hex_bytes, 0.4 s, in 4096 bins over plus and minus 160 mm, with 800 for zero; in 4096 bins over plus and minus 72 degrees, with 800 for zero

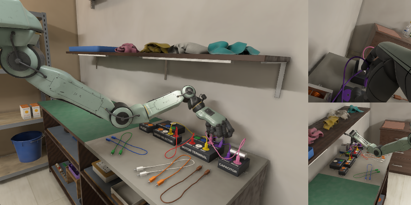R 333 370 828, 34 94 6, 57 -16 -81, 32, tips 22 20 129, 22 88 131, 8 52 90, -13 48 80. Base. Camera 468, 1 25 97, 100 -3 0

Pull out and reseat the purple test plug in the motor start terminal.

85387B73C7EF82570BACB7C47D189E7D986A893800800800800800800800800800
